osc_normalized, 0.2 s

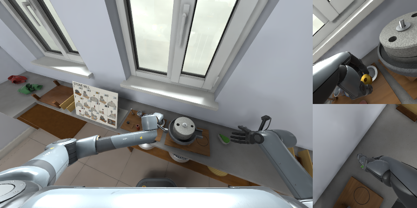R 407 -455 180, 50 64 -58, 1 -68 -73, 9, tips 71 87 86, 30 109 119, 6 116 126, -18 110 120. L 478 -17 142, -1 0 -100, -94 35 1, 25, tips 17 -25 123, 25 -67 125, 6 -66 125, -14 -43 56. Base. Head 0 50. Camera 127 0 782, 64 0 -77, 0 -100 0

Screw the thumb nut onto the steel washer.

[0.000, 0.000, 0.000, 0.000, 0.000, 0.000, 0.81, 0.000, 0.000, 0.000, 0.000, 0.000, 0.000, 0.000, 0.000, 0.000, 0.000, 0.000, 0.000, -0.019, -0.164, 0.210, 0.000, -0.006, 0.041, 0.79, 0.000, 0.000, 0.000, 0.000, 0.000, 0.000, 0.000, 0.000, 0.000, 0.000, 0.000, 0.000, 0.000, 0.000, 0.000, 0.000, 0.000]
